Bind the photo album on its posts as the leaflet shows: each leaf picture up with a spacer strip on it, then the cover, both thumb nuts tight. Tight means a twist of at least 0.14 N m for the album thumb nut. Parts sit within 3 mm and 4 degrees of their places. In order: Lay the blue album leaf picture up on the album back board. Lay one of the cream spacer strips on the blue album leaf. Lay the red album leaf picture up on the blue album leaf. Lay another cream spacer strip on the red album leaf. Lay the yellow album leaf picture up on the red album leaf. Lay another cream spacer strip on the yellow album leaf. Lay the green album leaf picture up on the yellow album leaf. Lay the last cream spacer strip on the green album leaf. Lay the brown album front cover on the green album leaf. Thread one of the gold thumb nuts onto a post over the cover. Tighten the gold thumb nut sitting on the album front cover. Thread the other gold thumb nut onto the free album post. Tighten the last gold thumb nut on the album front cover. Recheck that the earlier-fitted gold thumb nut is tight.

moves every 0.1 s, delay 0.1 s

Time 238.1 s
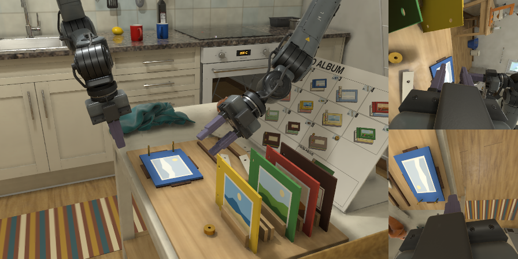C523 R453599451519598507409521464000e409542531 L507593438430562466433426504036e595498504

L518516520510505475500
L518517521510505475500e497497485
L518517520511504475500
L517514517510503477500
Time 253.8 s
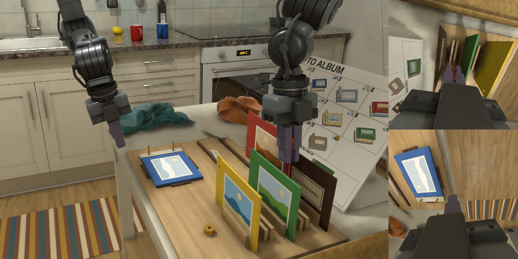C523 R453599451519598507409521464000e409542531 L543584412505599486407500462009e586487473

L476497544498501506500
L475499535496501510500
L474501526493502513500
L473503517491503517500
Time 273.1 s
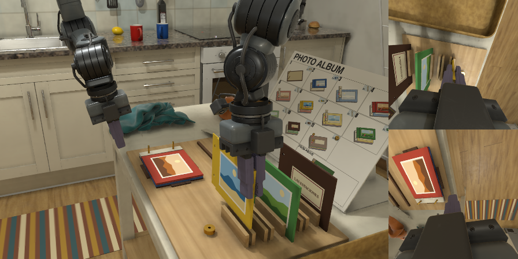C523 R453599451519598507409521464000e409542531 L522587385505599486407500463009e558489450

L477493557e525503516
L477494556501500501500e520504514
L479495551500500503500
L480497545498501506500
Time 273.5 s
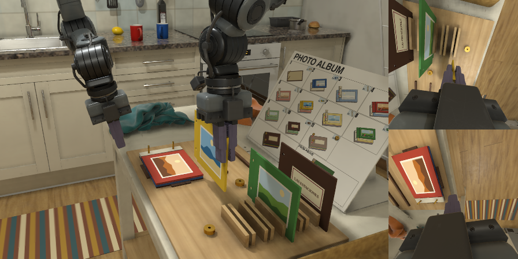C523 R452599451519598507409521464000e409543531 L512584409504599485407498463009e568491457

L482499537496502510500
L483501530494502513500
L485503521491503517500
L486504514489503521500
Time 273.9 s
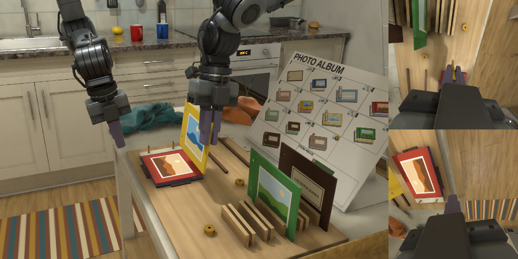C523 R452599451519598507409521464000e409542531 L504584423485596476408477467009e580494470

L489504510488503523500e532500545
L490503508487504523500e526499542
L490503506486504524500e519503538
L490503506486504524500
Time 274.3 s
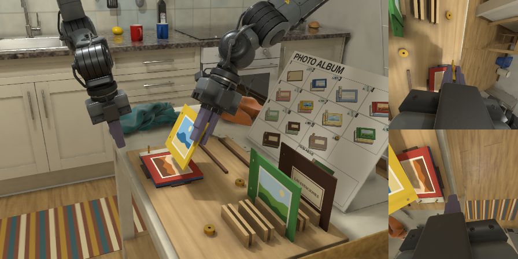C523 R453599451519598507409521464000e409542531 L499585427453579462421442478009e591495487

L492502506485504524500
L492502507485504524500
L493503508486503524500
L492502509486503523500
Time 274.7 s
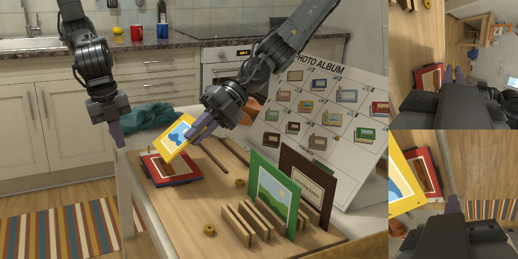C523 R453599451519598507409521464000e409543531 L495586430427548451447416497009e591501497

L493501509486504523500
L493502509487504523500
L495505509489503520500
L496508508491502515500
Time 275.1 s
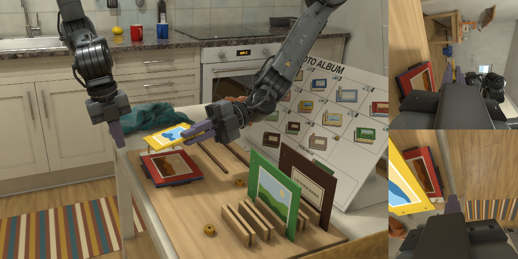C523 R453599451519598507409521464000e409543531 L492587434414511450477404517009e583514501

L497512505495501509500
L498516501498500504500
L500513499
L500508500
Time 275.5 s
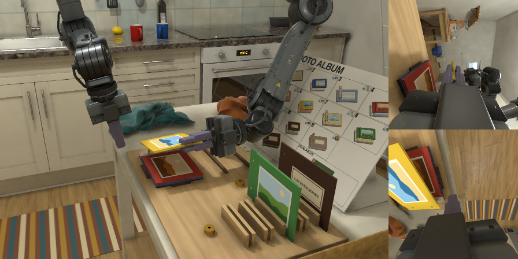C523 R452599451519598507409521464000e409543531 L491593436413501450486404522009e575522503

L500504500
hold
hold
hold
L500503500e497501496
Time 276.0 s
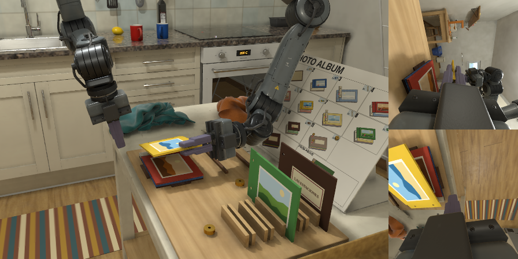C523 R453599451519598507409521464000e409543531 L491594436413502450485404522009e575523503

L500505500
L500505500
L500506501
L500505501
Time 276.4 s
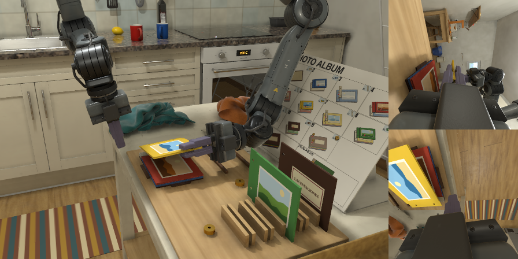C523 R453599451519598507409521464000e409542531 L491596436413502450485404522009e573524502

L500503500
hold
hold
L500500500500500500540
L500500500500500500540
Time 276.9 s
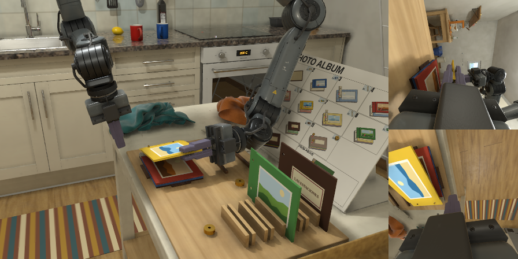C523 R453599451519598507409521464000e409542531 L491597436413502450485404522009e572525502

L500500500500500500540
L500500500500500500540
L500500500500500500540
L500500500500500500528
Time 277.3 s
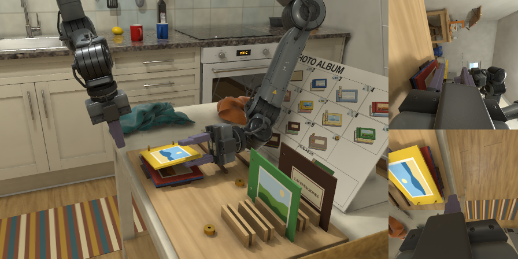C523 R453599451519598507409521464000e409542531 L491597436413502450485404522055e572525502

hold
hold
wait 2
L501500497
L502500493
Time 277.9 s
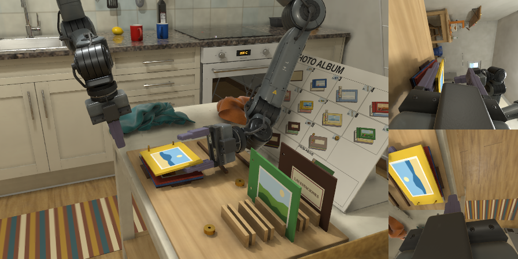C523 R453599451519598507409521464000e409542531 L492598435413502450485404522068e572525502

L505499487
L507499483
L508496481
L507491483
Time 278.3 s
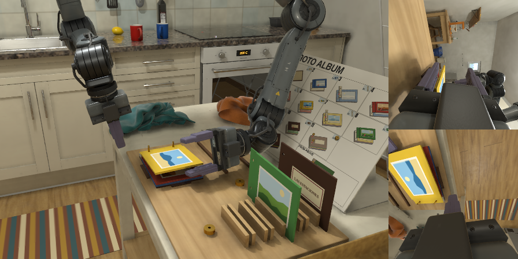C523 R453599451519598507409521464000e409542531 L494597429413502450485404522068e571525499

L508486495503499495500
L508485511506498490468
L510490529509497484500
L509497542512497479500e539456510
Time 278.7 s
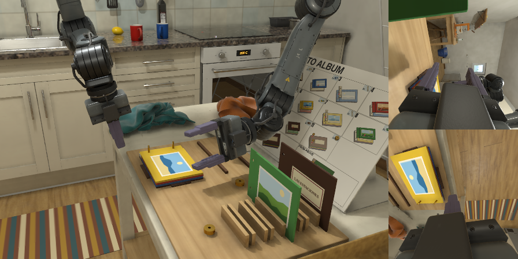C523 R453599451519598507409521464000e409542531 L498591433416518448471405513068e584512500

L509500548513497477500e533458512
L510502549512497477500e525465515
L510505549512497477500
L510508548513496477500
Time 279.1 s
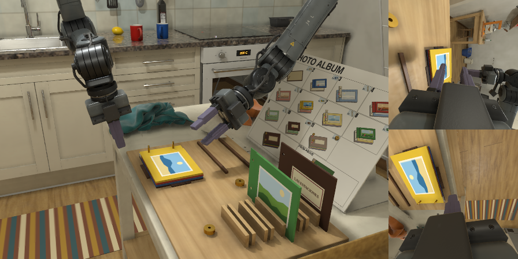C523 R453599451519598507409521464000e409542531 L502592454432556452439421494036e596497507

L511510548513496477500
L512512549513496477500
L513515549513496477500
L513516548513496477500e496510501
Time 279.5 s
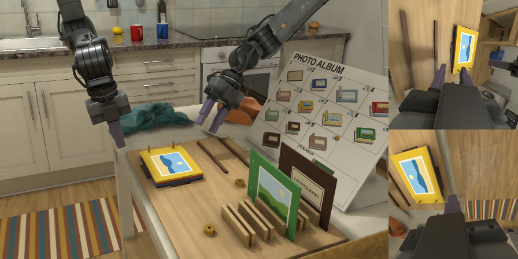C523 R453599451519598507409521464000e409542531 L507597476460583462417449477036e598494511

L513515549513496477500e492516499
L513514547512496477500
L511513545511497479500
L509511538510497482500
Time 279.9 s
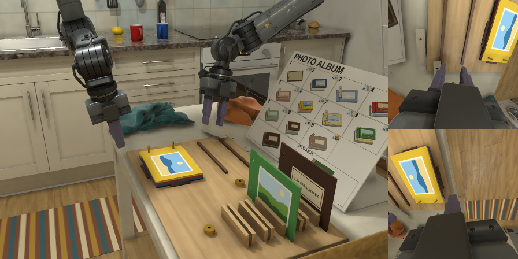C523 R453599451519598507409521464000e409543531 L513603497492597478407485466036e594502512

L507507526507498487500
L505504515504498492500
L502503507
hold
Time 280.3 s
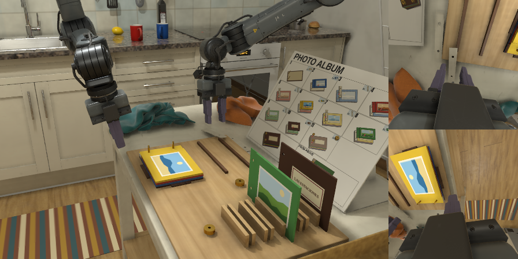C523 R453599451519598507409521464000e409543531 L515605505506599485407500463036e590508512

L500500499
hold
L500501500
L500504499500498500500
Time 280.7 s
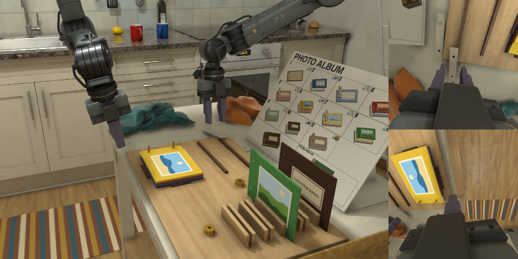C523 R453599451519598507409521464000e409543531 L515605505506599485407500463036e590508512

L500508498500496501500
L501514498500493501500
L502517497499492501500
L501515498500495501500e496505500
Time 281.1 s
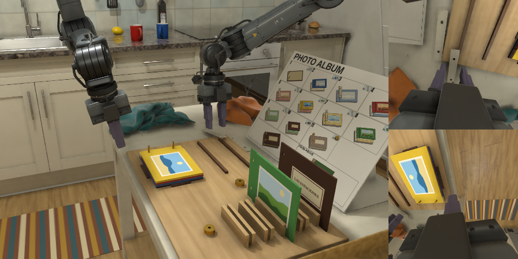C523 R453599451519598507409521464000e409543531 L516610504506599485410499455036e590509514

L501512498
L501508498
L500505500
L500503500
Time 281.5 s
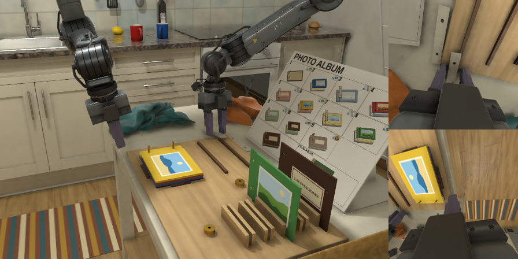C523 R453599451519598507409521464000e409542531 L516615503506599486412498453036e588511514

hold
hold
L500500500500500500464
hold
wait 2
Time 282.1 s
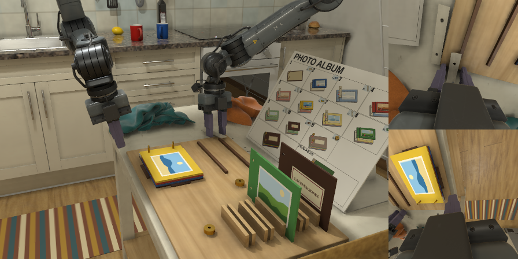C523 R453599451519598507409521464000e409542531 L516615503506599485412498453032e588511514

hold
hold
hold
hold
L496488497500504500500
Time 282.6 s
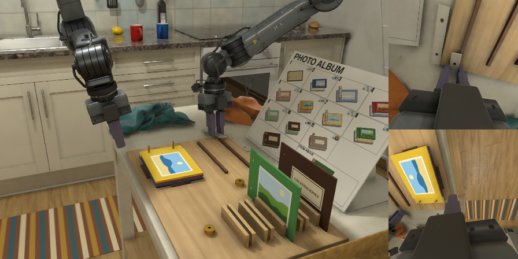C523 R453599451519598507409521464000e409542531 L516615503506599485412498453021e588511514

L490477494501509500500
L484476488502517499500
L478481482502523499500
L476489480502526499500
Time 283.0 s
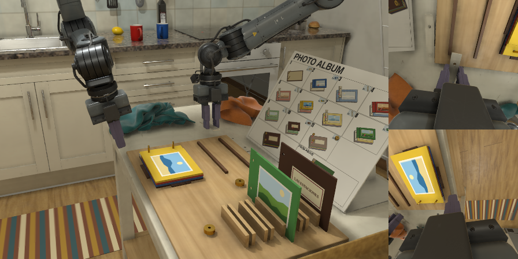C523 R453599451519598507409521464000e409542531 L509606498503599486403500476021e588511513

L476496481503526498500
L476498481503526498500e472531507
L477499481503526498500
L477499481503527498500
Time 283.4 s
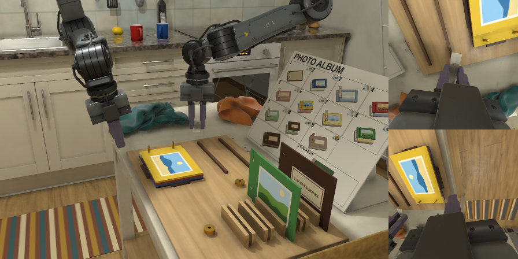C523 R453599451519598507409521464000e409542531 L498604489500599489401502516021e577523516

L477499483503526498500
L480499485502523498500e463524490
L482499486502520499500e471516480
L483499487502518499500e482503455
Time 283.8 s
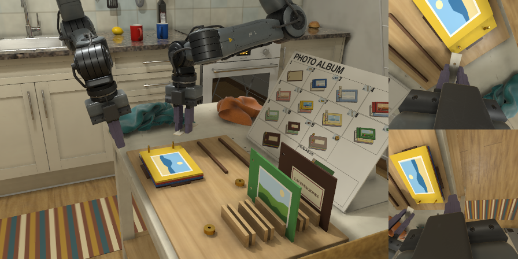C523 R452599451519598507409520464000e409542531 L489603482499600493413502549021e561534512

L483499488502518499500e489490433
L486499486502518499500e490485435
L486500486503519499500e485486448
L482499485503522498500e479487455
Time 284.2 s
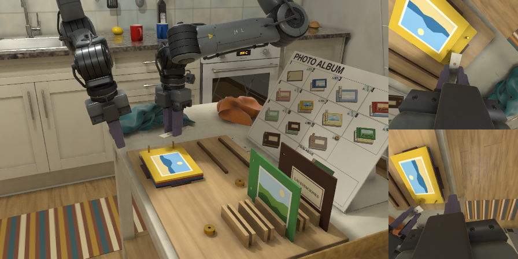C523 R453599451519598507409521464000e409543531 L482603476499600496430502572021e556529486

L478498483503524498500e475487458
L478499482503524499500e475485461
L482502485502520499500e479484466
L490505492501512500500e488488479
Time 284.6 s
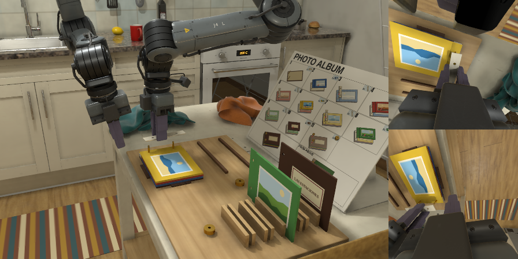C523 R453599451519598507409520464000e409542531 L473603468500600500459500591021e545522469

L497507498e497493491
L500505500e500495495
Le499496495
L499500499500500500500
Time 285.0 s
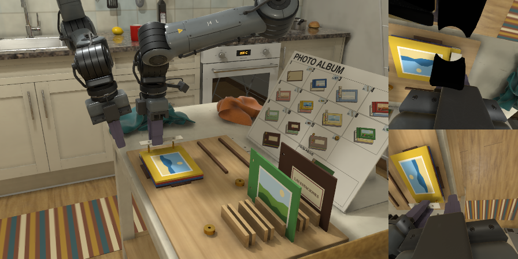C523 R453599451519598507409521464000e409542531 L472605468500600500463500593021e544520465

hold
hold
L500503501e499498498
L499506500e498497496
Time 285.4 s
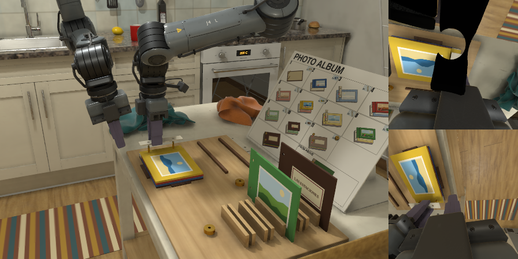C523 R453599451519598507409521464000e409542531 L472606468500600500463500593021e544519464

L499506500e498496496
L500504500e499496496
L501502500e500498497
Le500500499
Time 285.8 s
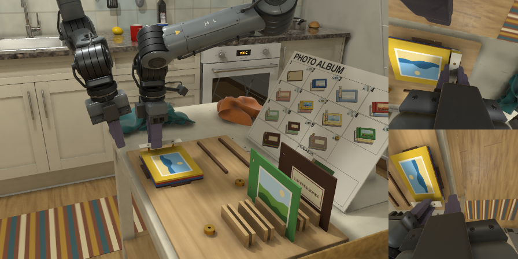C523 R453599451519598507409521464000e409542531 L472608468500600500463500593021e543518463

L500500500
hold
L500501500
L500503500
L500506500
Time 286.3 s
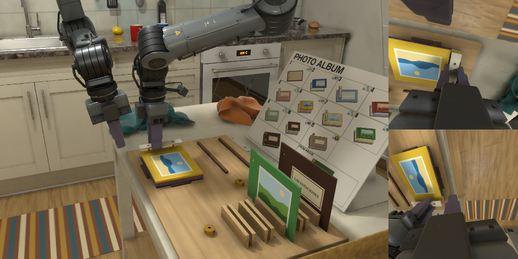C523 R453599451519598507409521464000e409543531 L472608468500600500463500593021e543518463

L500507500
L500506501500500500510
L500504500500500500508
hold
